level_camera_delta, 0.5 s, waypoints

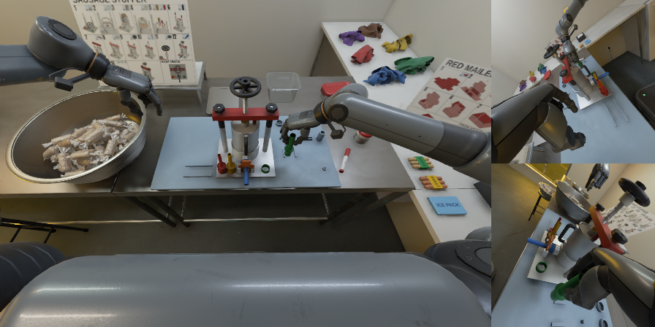R 166 495 398, 1 100 0, -93 1 37, 13, tips 17 33 123, 25 63 124, 6 61 125, -14 43 56. L -300 380 426, 0 100 0, -98 0 -21, 25, tips 17 -18 124, 26 -75 125, 6 -44 75, -13 -40 66. Base. Head 0 58. Camera 654, 0 85 52, 100 0 0

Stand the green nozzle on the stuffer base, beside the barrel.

R424518454499472500488t501514495i499493498m500492497r500500500 L500500500500500500499t500500500i500500500m500499500r500500500 B500500500
